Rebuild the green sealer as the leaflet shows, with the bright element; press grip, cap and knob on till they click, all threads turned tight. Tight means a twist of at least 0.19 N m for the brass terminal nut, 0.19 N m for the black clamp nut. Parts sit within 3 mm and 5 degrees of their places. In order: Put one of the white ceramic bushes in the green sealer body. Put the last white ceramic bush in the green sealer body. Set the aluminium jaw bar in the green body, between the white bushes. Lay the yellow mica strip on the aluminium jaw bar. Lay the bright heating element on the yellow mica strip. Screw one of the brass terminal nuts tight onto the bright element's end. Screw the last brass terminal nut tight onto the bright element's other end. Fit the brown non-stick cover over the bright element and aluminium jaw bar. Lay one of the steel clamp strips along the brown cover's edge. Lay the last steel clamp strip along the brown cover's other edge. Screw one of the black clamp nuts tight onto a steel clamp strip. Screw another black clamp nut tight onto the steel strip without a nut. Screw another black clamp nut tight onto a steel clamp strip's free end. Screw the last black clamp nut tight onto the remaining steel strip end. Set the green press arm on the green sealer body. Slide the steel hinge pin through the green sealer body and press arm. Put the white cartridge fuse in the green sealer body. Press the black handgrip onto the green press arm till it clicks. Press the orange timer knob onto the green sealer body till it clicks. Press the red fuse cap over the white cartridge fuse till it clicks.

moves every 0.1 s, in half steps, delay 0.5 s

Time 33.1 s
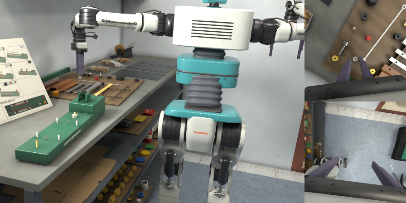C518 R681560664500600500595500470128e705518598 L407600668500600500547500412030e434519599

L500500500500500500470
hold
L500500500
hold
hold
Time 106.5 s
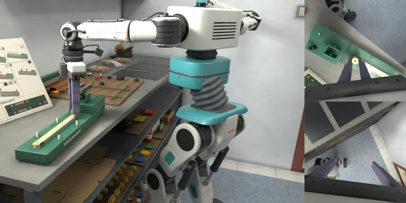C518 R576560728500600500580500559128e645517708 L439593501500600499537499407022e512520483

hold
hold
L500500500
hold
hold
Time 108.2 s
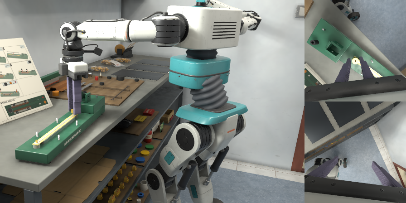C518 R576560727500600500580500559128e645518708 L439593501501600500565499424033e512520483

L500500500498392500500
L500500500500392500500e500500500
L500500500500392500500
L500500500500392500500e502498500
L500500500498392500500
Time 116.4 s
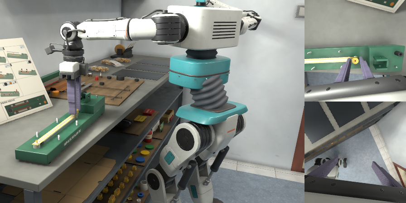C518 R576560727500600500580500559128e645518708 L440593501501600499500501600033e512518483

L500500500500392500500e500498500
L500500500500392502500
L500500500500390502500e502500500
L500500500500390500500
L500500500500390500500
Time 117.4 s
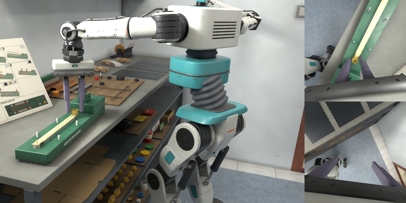C518 R576560727500600500580500559128e645518708 L439592501501600500412500452033e511516483

L500500500500500500500
hold
hold
hold
L500500500500546500500
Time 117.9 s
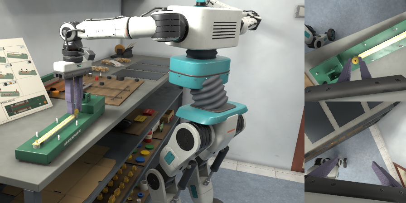C518 R576560727500600500580500559128e645518708 L439593501500600499450500414023e512516483

L500500502500594500500
L500500502502610498500e500504500
L500500500502610498500
L500500500500610498500e500510498
L500500500500610500500
L500500500502610498500
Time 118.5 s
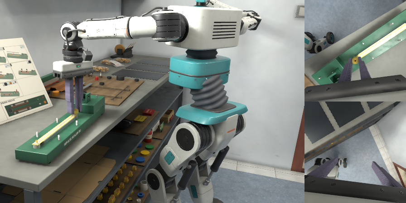C518 R576560727500600500580500559128e645518708 L439593501500600499431500428022e512516483

L500500500502610498500e498504500
L500500500500612500500
L500500500500612500500e500506500
L500500500500610500500
L500498500500610500500e498504500
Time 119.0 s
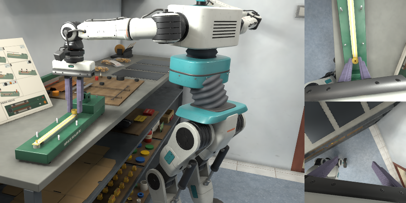C518 R576560727500600500580500559128e645517708 L440593501500600499403500523022e512517483

L500498500500610498500
L500498500500610498500e498504500
Re500498500 L500498500502612498500
L500498500502612500500e500504500
Re504492497 L500498500502610500500
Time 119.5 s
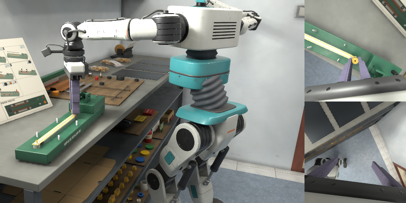C518 R576560727500600500580500559128e645518708 L440593501500600499471501596022e512518483

L498498500500610500500e500506500
L498498500500610500500
L498498500500610500500
L500498500500610500500e500504498
Re502494500 L500498500502612500500
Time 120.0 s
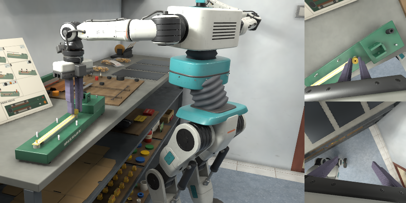C518 R576560727500600500580500559128e644518709 L440593501501600500569500573022e512518483

L498498500502612498500
L498498502500610498500
L498498502500610500500
L500498500500610500500e500504500
L500498500502610500500
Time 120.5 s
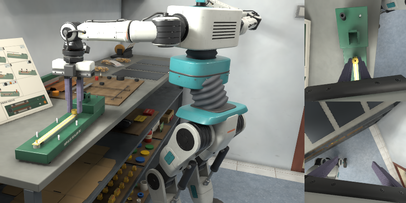C518 R576560727500600500580500559128e645518708 L440593501500600499597500477022e512520483

L500498502502604500511
L500498502500566500500
hold
hold
L500500500
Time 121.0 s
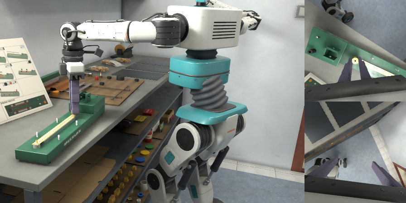C518 R576560727500600500580500559128e645518708 L439593501501600499539499408022e512520483

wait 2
L500500500500454500500e500504500
L500500498500408500500
L500500498500392500500e500500500
L500500500500390500500
L502500500500390500500e504500499
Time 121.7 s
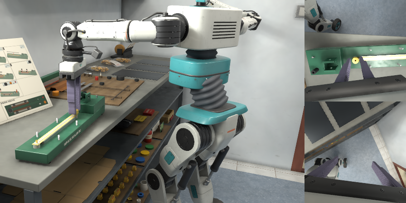C518 R576560727500600500580500559128e645518708 L439593501500600499490499400033e512520483

L502500500498390500500
L500502500498390500500e500498500
L500500500498392500500
L500498500500392500500e502500500
L502500500500390500500
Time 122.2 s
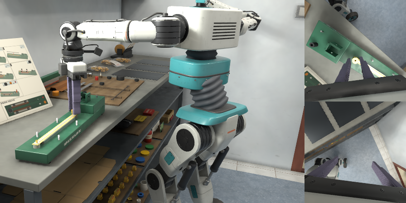C518 R576560727500600500580500559128e644519709 L439593501501600500561499421033e512519483

L502502500500390500500e502502500
L500500500498390500500
L500500500498390500500e500498500
L500500502500392500500
L500500502500392502500e502502500
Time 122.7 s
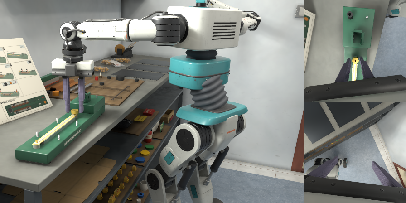C518 R576560727500600500580500559128e644518709 L439592501501600499599499512033e512519483

L500500500498390500500
L500500500500390500500
L500500500500390500500e500502500
L500498500500390502500
L498500500500390502500
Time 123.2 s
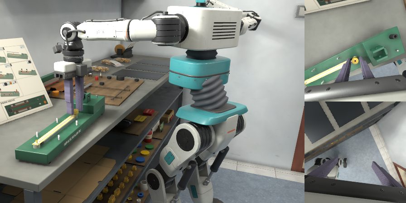C518 R576560727500600500580500559128e645518708 L440593501501600500540500591033e512518483

L500500500500392500500e498498500
L498500502500392500500
L498500500498390500500
L500500500498390500500e498496500
L500500500500390500500
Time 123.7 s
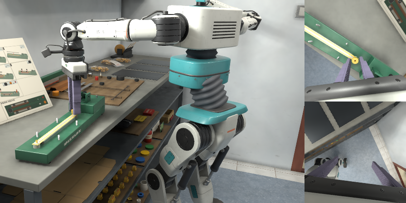C518 R576560727500600500580500559128e645518708 L440593501500600500442501581033e512518483

L500500500500390502500
L500500500498392502500e502500500
L500500500500398500467
L500500500500430500500
L500500498500468500500
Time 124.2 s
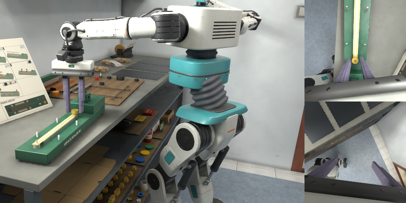C518 R576560727500600500580500559128e645518708 L439593501501600499400501491033e511517483

L500500500500490500500
L500500500
L500500500500500500500
hold
hold
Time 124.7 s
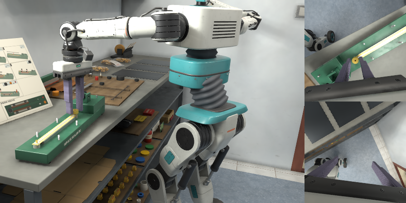C518 R576560727500600500580500559128e645518708 L439593501501600499446500416033e511516483

hold
L500500500500546500500
L500500500500594500500e500508500
L500500500500610500500
L500500500502610500500
L500500500502610500500e500504500
L500500500500610498500
L500500500500610498500e498504500
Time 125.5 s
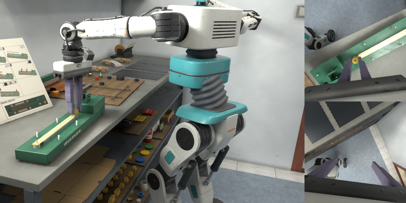C518 R576560727500600500580500559128e645518708 L439593501501600499439500421024e511515483

Re500498500 L500500500500610498500
L500500500502610498500e500508498
L500500500502612498500
L500500500500612500500
L500500500500610500500e502506500
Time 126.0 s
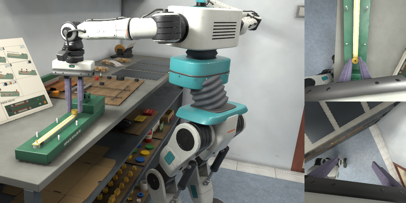C518 R576560727500600500580500559128e645518708 L440593501500600499401500513024e512517483

L500500500500610500500
L498500500500610500500
L498500500502610500500e498504500
L498500500502612498500
L498500500500612500500e500504500
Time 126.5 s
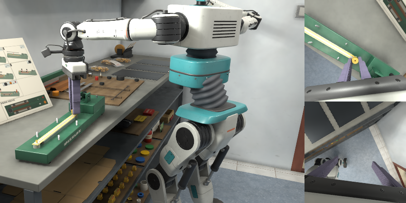C518 R576560727500600500580500559128e645517708 L440593501501600499462501592024e512517483

L498500500500610500500
L498500500502610500500e502504500
L498500500502610500500
L498500502502610500500e502504500
L498500502502612500500
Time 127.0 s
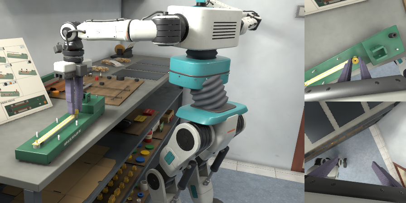C518 R576560727500600500580500560128e645518708 L440593501501600499561500579024e512519483

L498500502502612500500e500504500
Re500496500 L500498502500610500500
L500498502500610500500e502504500
L500498502502610498500
L500498502502610498500e496510499
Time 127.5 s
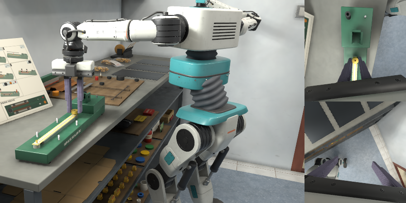C518 R576560727500600500580500560128e644519709 L440593501500600499599499488024e512519483

Re502492498 L500498502500604500510
L500498502500564500509e498502500
L500498500500522500500
hold
hold
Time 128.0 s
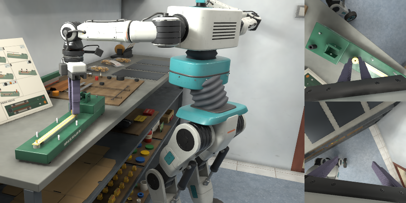C518 R576560727500600500580500559128e644519709 L439593501500600499539499408024e512520483

hold
hold
hold
hold
hold
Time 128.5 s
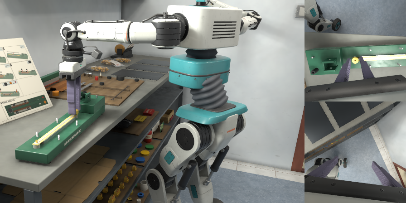C518 R576560727500600500580500559128e645517708 L439593501500600499490499401034e512521483

L500500500500458500500
L500500500500416500500
L500500500500400500500
L500500500500398500500e498500500
L500500500500398500500
L500500500498400500500e500500500
L500500498498400500500
L500500500500398500500e500498500
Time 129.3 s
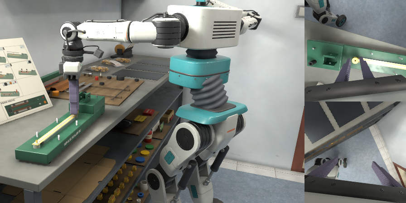C518 R576560727500600500580500559128e645517708 L439593501500600499521499402033e512520483

L500500500500398500500
L502500500500398500500e502502500
L502500500498400500500
L500500500498400500500
L500500502500398500500e500498500
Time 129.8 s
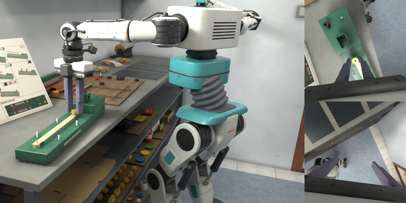C518 R576560727500600500580500559128e645518708 L439593501501600499592499461033e512519483

L500500502500398500500
L500500500500400500500e502500500
L500500500500400500500
L500500500498398500500e502500500
L500500500498398500500
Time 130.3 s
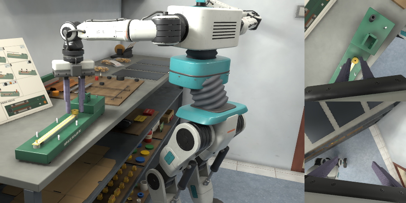C518 R576560727500600500580500559128e645518708 L440593501501600499585500553033e512518483

L500500502500400502500e500502500
L500500500500400502500
L500502500500398500500
L500500500500404500467e498502500
L498498500500436500500
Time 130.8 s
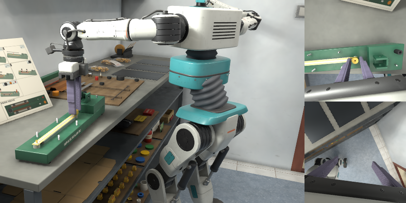C518 R576560727500600500580500559128e645518708 L440593501501600499505501600033e512518483

L500500500500470500500
L500500500500490500500
hold
hold
hold
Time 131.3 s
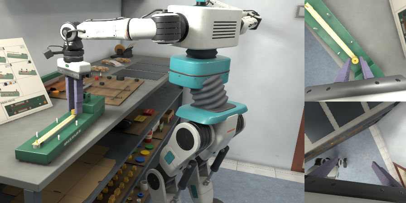C518 R576560727500600500580500559128e645517708 L440593501501600499428501569033e512518483

hold
L500500500500544500500
L500500500500588500500
L500500500502604500500e502504500
L500500500502604500500
L500500500500604500500e500506500
L500500500500604500500
